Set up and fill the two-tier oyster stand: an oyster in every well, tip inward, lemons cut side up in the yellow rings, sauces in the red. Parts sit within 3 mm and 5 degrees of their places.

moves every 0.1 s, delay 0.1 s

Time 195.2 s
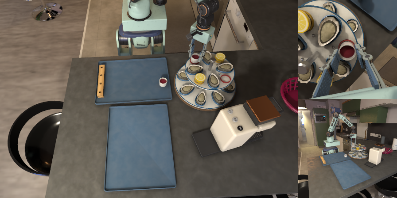C558 R559702442499600500421499561043e512583498

hold
hold
hold
R500501500500500500512
hold
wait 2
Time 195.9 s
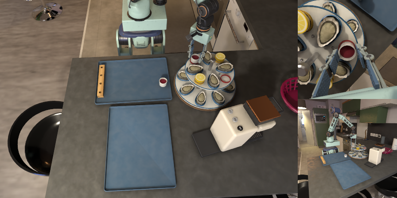C558 R559702442499600500421499561048e512583497

hold
hold
R498487499
R493475497500500500506
R474474490
R455485483
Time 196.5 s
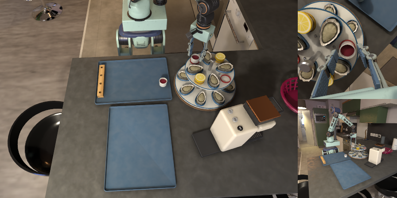C558 R558697441499600500421500561057e510582499

R444503479
R443519479
R448531480
R455538483
R463542486
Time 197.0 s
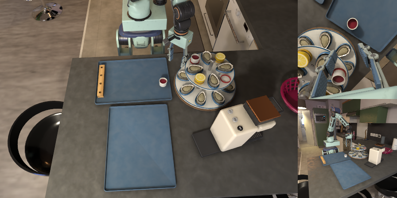C558 R531701431500600500421500561061e502580497

R472542489499500501500
R483536493
R491527497
R496514499
R499504500
